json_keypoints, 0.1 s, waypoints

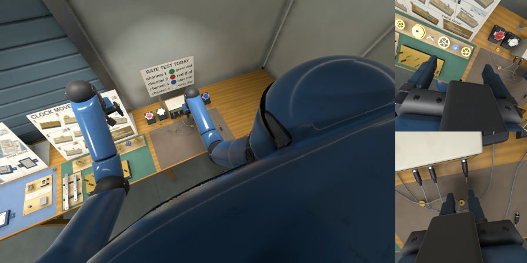R 561 -339 83, 18 -4 -98, -22 -98 0, 28. L 624 47 303, 28 0 -96, 0 -100 0, 94. Camera 83 -39 862, 39 -29 -87, -60 -80 0
{"right": {"points": [539.9, -333.5, 201.4, 566.2, -315.0, 83.3, 555.6, -362.3, 83.5]}, "left": {"points": [590.8, 47.2, 418.0, 623.7, -9.9, 302.7, 624.0, 104.1, 302.7]}}

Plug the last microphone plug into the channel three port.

{"right": {"points": [481.4, -378.9, 197.2, 506.9, -359.4, 79.0, 496.9, -406.8, 79.0]}, "left": {"points": [590.8, 46.9, 418.1, 623.8, -10.1, 302.7, 624.0, 103.9, 302.8]}}
